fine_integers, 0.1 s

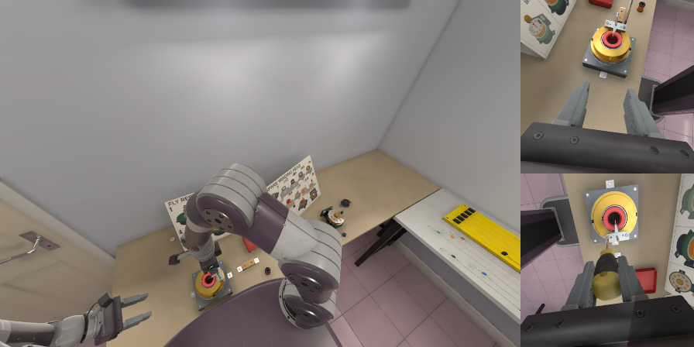R 297 18 264, 1 0 -100, 100 6 1, 32. L 295 262 206, 13 -69 -72, -99 -13 -5, 50. Base. Camera 15 -35 938, 65 -33 -69, -45 -89 0
29705,1821,26368,21520,22816,68,3200,29456,26245,20580,18978,-17021,8175,5024,0,0,0

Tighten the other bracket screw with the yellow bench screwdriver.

29452,1665,26297,15488,27291,63,29,29455,26210,20578,18983,-17026,8174,5024,-1,4,3
